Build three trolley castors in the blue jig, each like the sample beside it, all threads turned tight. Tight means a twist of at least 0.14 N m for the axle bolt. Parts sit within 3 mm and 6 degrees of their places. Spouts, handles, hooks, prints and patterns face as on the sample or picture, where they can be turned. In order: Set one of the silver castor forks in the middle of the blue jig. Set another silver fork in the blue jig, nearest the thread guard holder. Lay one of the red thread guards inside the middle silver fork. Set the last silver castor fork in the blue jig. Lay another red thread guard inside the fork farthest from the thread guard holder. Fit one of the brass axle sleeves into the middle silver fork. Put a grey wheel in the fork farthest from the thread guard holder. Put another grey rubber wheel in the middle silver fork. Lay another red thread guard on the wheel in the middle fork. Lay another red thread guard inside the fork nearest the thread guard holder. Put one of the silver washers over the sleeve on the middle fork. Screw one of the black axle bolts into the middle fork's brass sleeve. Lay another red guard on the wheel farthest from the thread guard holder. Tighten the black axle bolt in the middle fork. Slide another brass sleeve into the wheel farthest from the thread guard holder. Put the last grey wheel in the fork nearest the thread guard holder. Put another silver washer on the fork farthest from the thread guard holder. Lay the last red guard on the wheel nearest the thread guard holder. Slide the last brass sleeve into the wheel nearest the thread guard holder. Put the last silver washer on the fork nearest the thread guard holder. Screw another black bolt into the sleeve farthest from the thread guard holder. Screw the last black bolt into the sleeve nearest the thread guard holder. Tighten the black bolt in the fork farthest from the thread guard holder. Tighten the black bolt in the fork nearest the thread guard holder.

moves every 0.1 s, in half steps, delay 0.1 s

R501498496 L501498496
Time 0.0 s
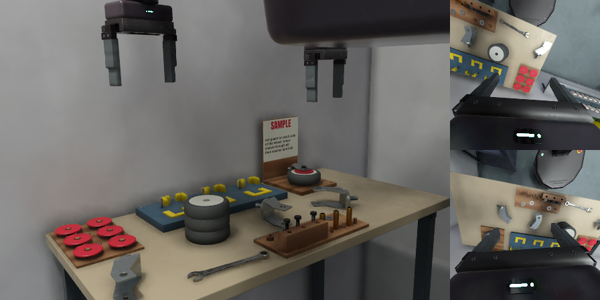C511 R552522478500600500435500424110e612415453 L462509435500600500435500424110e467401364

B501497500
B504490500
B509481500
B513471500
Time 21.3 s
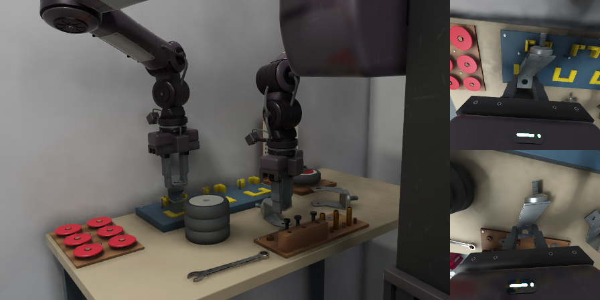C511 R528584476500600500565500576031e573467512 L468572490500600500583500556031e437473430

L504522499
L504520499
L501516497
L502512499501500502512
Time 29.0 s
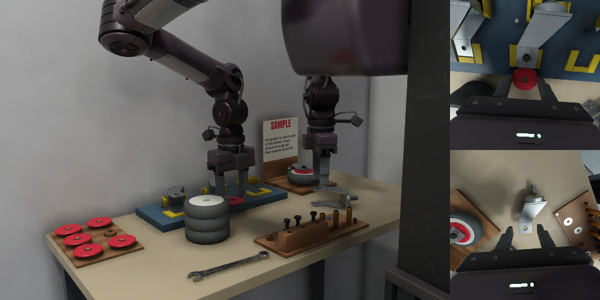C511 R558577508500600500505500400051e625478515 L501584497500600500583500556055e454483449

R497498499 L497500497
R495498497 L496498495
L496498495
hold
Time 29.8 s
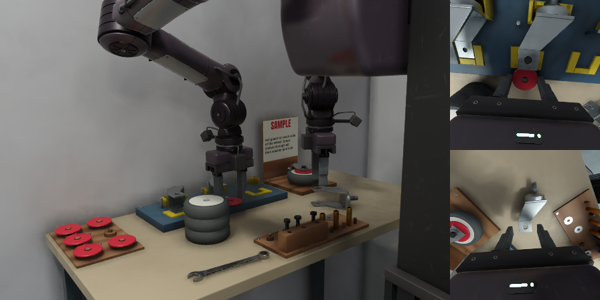C511 R557577508500600500505500400051e624478516 L500585497500600500583500556055e453483449

R499516496 L479502527
R499520496 L475498535500500500500
R499520498 L475498535
R501516497 L481500525
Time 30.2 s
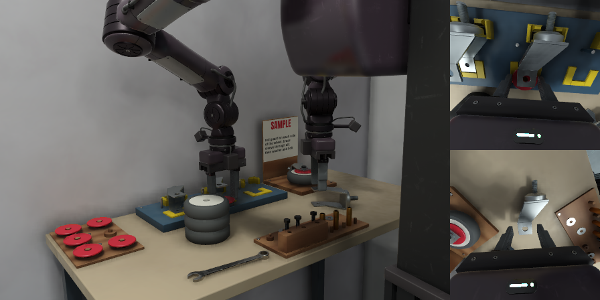C511 R557581508500600499505499400051e623480515 L495586504500600500583500556055e455483451

R501512497502500499469 L490502514500500500510
L495502506500500500508
hold
hold
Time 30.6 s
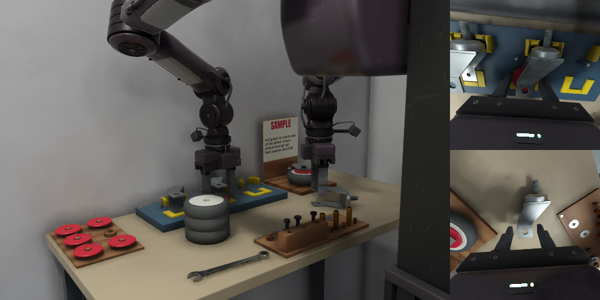C511 R557584508500600500505500400051e622481515 L493586507500600499583500556064e457483452

hold
hold
hold
hold
R499496498500496500500 L501496496
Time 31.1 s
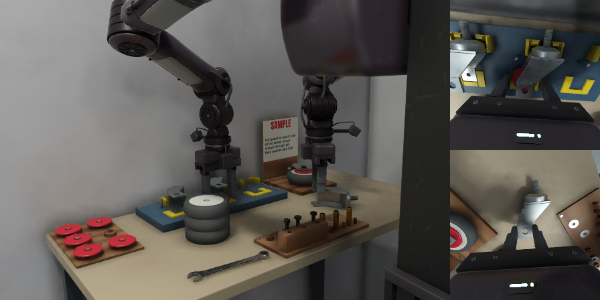C511 R557583508500600500505500400031e622481515 L493586507500600499583500556063e457483452

R499482498500484500500 L499484496500502500500
R496460501500466500500 L499466496500504500500
R485438505500438500500 L496442493500508500500
R469424510500416500500e471448515 L489428485500512500506
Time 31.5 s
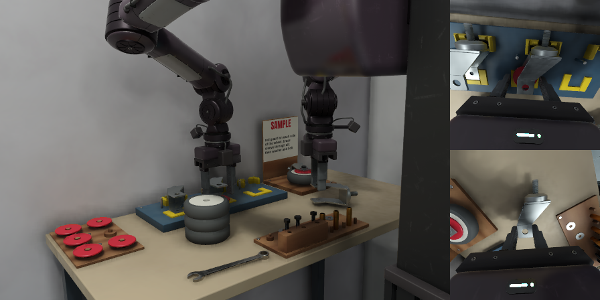C511 R556580508500600500518500402031e623479516 L493583507500600499583500555063e456481452

R450432516499406498500 L474442470500514500500
R438448524501402497500 L458464454500516500500
R429468527501400497500 L440484435500520500500
R427482529499400498500e422474506 L426496418500524500500
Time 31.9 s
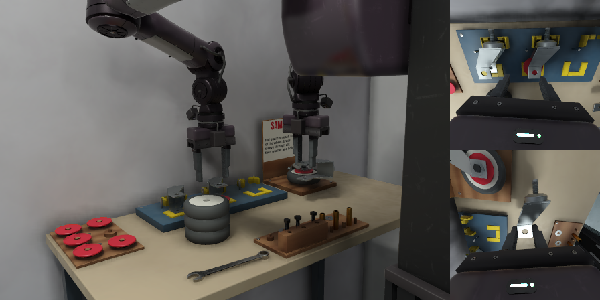C511 R547566512500600500577500437031e614469519 L488571501500600500589500546063e448474446

R425492530500402500500e416476501 L421500408500526500500e443480413
R424498530502402499500e412480494 L419500404500528500500e449476405
R424506530503404501500e408488489 L420498406500528500500
R427514529503412501500e411496484 L418500406500528500500
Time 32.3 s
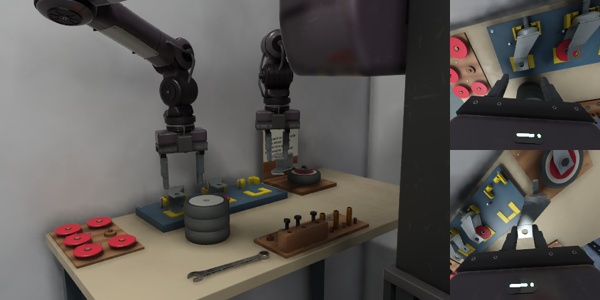C511 R532564519500600499600500499031e597464519 L472570485500600500595500530069e434470425

R450520522502436499500 L419498408500528500500
R474522512502464499500 L423500409500528500500
R494512506503484501500 L436502424500524500500
L449510438498518501500
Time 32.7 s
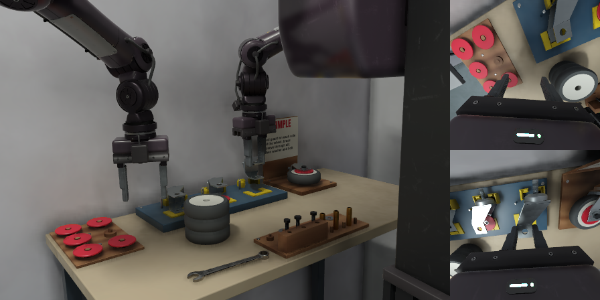C511 R518569524501600499585500553031e582464516 L454571464500600500600500509069e429467400

L467536460498516501500
L480560477500514500500
L490558488500510500500e500512519
R501498497503500501500 L498540494501506502500e499504523
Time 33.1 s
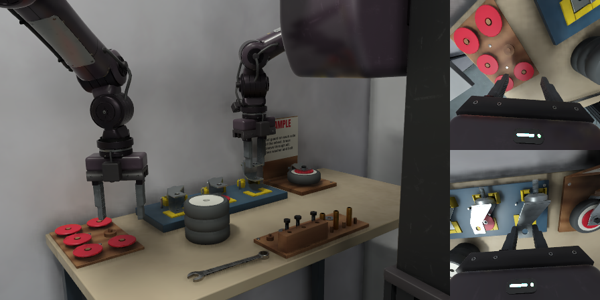C511 R517570524500600499582500557031e582465516 L443577452500600500600500494069e429468391

L503518497e501506516
L503502497
L503498497500500500500
hold
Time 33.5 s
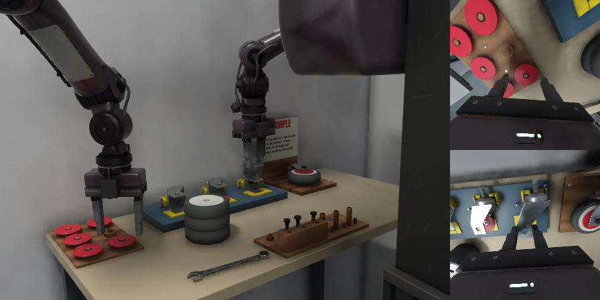C511 R517570524500600500582500557031e582464516 L442584451500600500600500490069e429469393

hold
hold
R504496501 L504496501
L506496500
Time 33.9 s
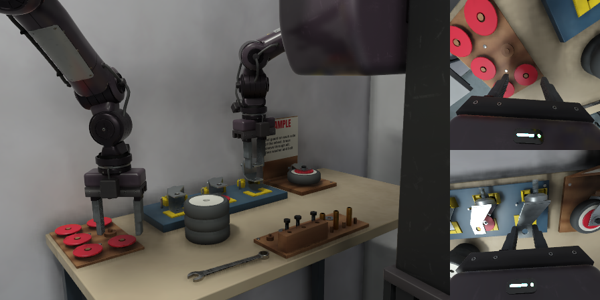C511 R517570524500600500582500557031e582464516 L442584451500600500600500490069e429469394

R504496501
hold
L504498499
hold
R503498497
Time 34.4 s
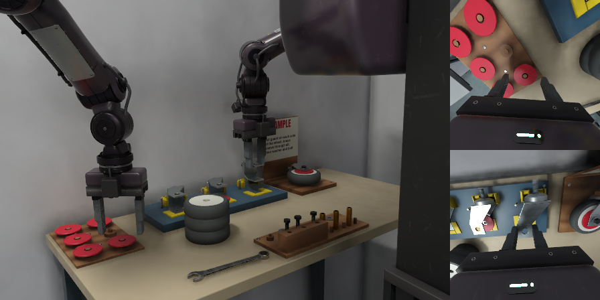C511 R517570525500600500582500557031e582464516 L443584452500600500600500490069e429469394

R505502496
R505510496
R504518499
R504522499 L502504499
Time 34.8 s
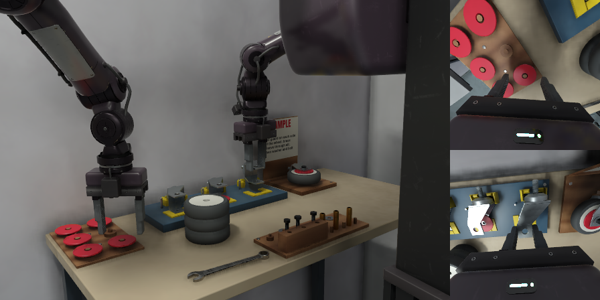C511 R518572524500600500582500557031e582465516 L443584452500600500600500490069e429469394

R504522499 L502514499
R502520499 L504520499
R502516499 L502516499
R504510499500502500512 L502510499500500500482
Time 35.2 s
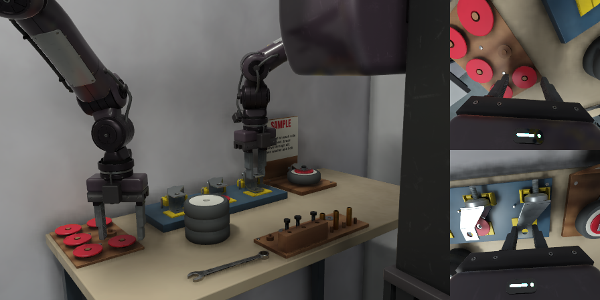C511 R518578524500600500582500557031e581469515 L443588452500600500600500490069e429470395

L504504499
hold
hold
L502498499
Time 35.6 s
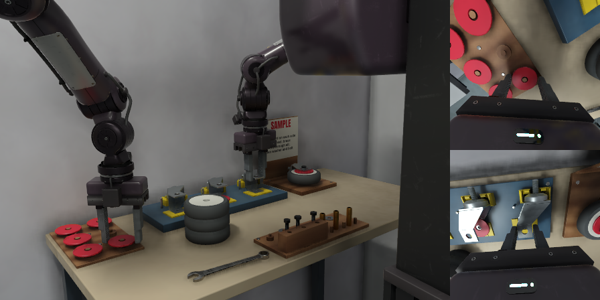C511 R518579524500600500583500556040e581470515 L443589452500600500600500490055e429471396

hold
R501492497 L502492499
R503480497 L504476499500498500500
R510472486 L509456503500496500500
R523476466500502500500 L524436511500492500500
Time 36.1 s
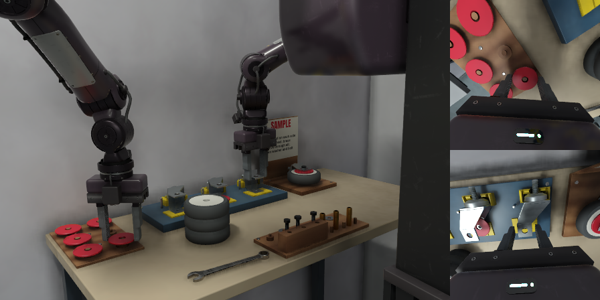C511 R518577524500600500583500556043e581469515 L443587452500600500600500491055e429470395

R538482442500504500483 L546426525500486500500
R552488419500506500500 L570432543498482501500
R560494406500508500500 L588446554498482501500e501494577
R561498401500508500500e536500508 L599462561500480500500e507494594
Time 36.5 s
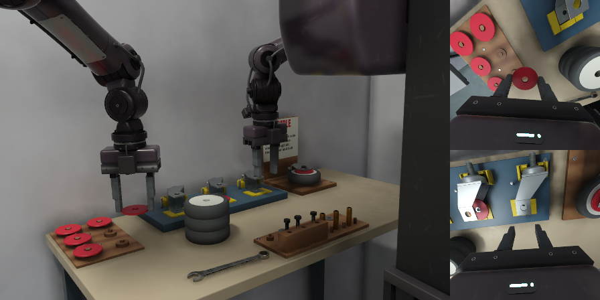C511 R525573512500600500584500554043e589466518 L452572458500600500600500501055e429467397

R563498399498508501500 L601474563500478500500
R560498397500508500500 L601484563500478500500
R561500395500508500500 L601490563500478500500
R564502396499508498500 L602494564500478500500
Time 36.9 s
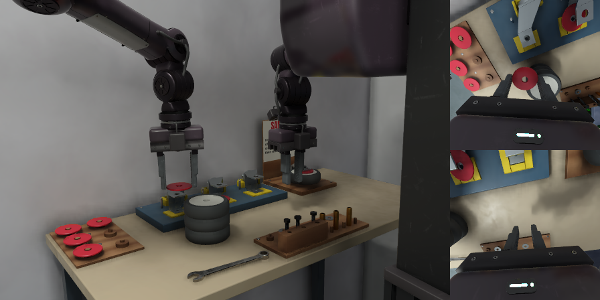C511 R537573493500600500587500549026e597468519 L471566470500600500599500514055e432468419

R561506401499508498500e496522499 L604498564500476500500
R553508414500508500500e488522495 L604502564502476499500e569500606
R541512431e488524495 L603508566502478499500e579496603
R527514454498502501500 L599512568500480500500
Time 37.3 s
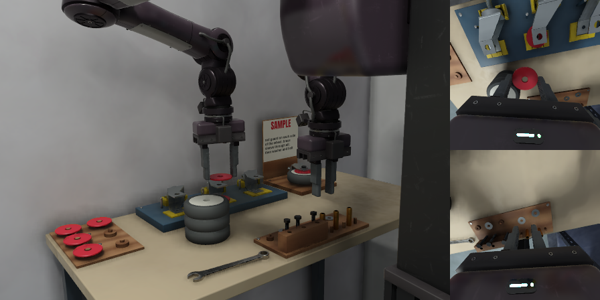C511 R550573471500600500590500543026e596473518 L494566485500600500595500532055e445470443

R515512474 L595520569500480500500
L590530572502480499500
R501500497 L575544566502482499500
L554556559502484499500
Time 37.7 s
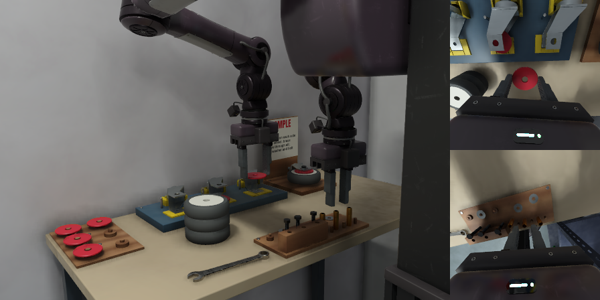C511 R556576462499600500591501542026e595477517 L516570501500600499589500546055e465475460

L528556544503488501500
L508546525503492501500
L497528511
L494512502
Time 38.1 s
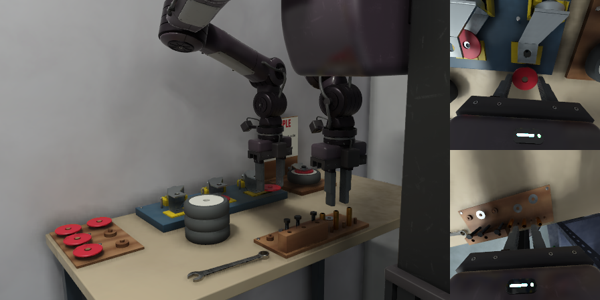C511 R556576463499600500591501542026e595477517 L526583513500600500582500557055e479482465

hold
hold
hold
hold
hold
